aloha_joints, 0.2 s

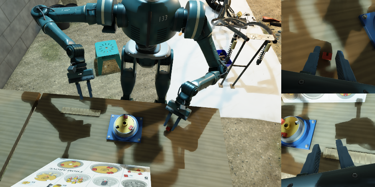R joints 59 87 -67 138 -126 49 44, 428 -267 998, 67 24 -70, 33 -94 -1, 32. L joints 22 37 -34 118 -146 69 16, 493 142 889, 59 -33 -74, -50 -87 -1, 32. Torso joints 405. Base. Camera 858 13 1703, -55 -3 -83, -9 100 2
[0.389, 0.648, -0.593, 2.055, -2.549, 1.211, 0.283, 0.29, 1.034, 1.514, -1.177, 2.406, -2.208, 0.851, 0.774, 0.29, 0.405, 0.000, 0.000, 0.000]

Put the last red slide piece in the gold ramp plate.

[0.372, 0.638, -0.604, 2.028, -2.569, 1.176, 0.274, 0.29, 1.034, 1.515, -1.177, 2.405, -2.208, 0.850, 0.774, 0.29, 0.405, 0.000, 0.000, 0.000]
